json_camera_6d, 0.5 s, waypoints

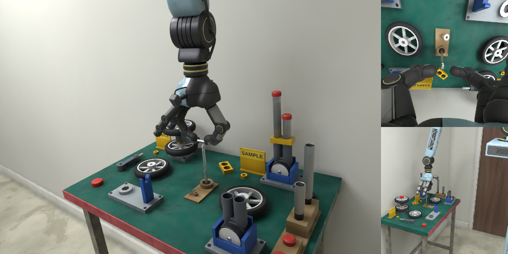R 26 37 712, 7 93 37, -80 -17 57, 24, tips 0 -27 157, 30 124 157, 0 21 160, -30 124 157. Camera 420, -11 -94 -33
{"arm": {"position": [0.026, 0.037, 0.712], "rotation": [-0.590, 0.334, -0.735, -0.804, -0.165, 0.571], "gripper": 0.024, "thumb": [0.000, -0.027, 0.157], "index": [0.030, 0.124, 0.157], "middle": [0.000, 0.021, 0.160], "ring": [-0.030, 0.124, 0.157]}}

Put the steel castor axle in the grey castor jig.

{"arm": {"position": [0.034, 0.063, 0.724], "rotation": [-0.590, 0.335, -0.735, -0.804, -0.166, 0.571], "gripper": 0.024, "thumb": [0.000, -0.025, 0.158], "index": [0.030, 0.125, 0.156], "middle": [0.000, 0.023, 0.160], "ring": [-0.030, 0.125, 0.156]}}
